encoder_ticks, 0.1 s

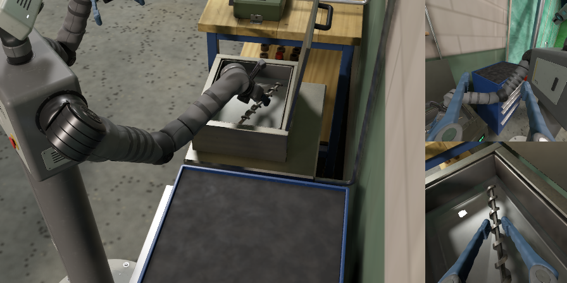R joints 37 -14 -4 70 154 81 -33, 751 -46 831, 60 20 -77, 31 -95 0, 26. L joints 34 33 7 126 -86 100 -64, 356 135 1252, -11 -99 -8, -98 12 -17, 124. Camera -195 -1197 2056, 39 61 -69, 82 -57 -4
2469,1886,2008,2840,3797,2973,1672,26,2432,2419,2133,3480,1070,3191,1322,124

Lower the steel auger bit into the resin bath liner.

2456,1881,2021,2807,3810,2915,1681,0,2431,2419,2133,3480,1070,3191,1322,124
